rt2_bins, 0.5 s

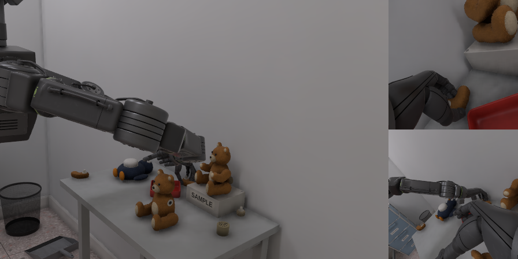R 465 -126 183, -59 69 -41, 80 58 -17, 81, tips 13 -11 103, 18 87 105, 3 89 106, -11 90 102, -24 87 86. L 680 -9 19, 13 -18 -98, -95 25 -17, 25, tips 14 -19 104, 18 -58 105, 4 -57 105, -11 -61 102, -23 -53 92. Base. Camera -42 -1082 562, 55 80 -25, 83 -55 6

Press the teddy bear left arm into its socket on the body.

0 128 128 128 128 128 128 0 128 128 128 128 128 128 128 128 128 128 128 128 128 128 128 109 133 162 121 127 102 224 127 128 129 127 129 127 128 128 128 129 129 128 128 128 128 128 128 128
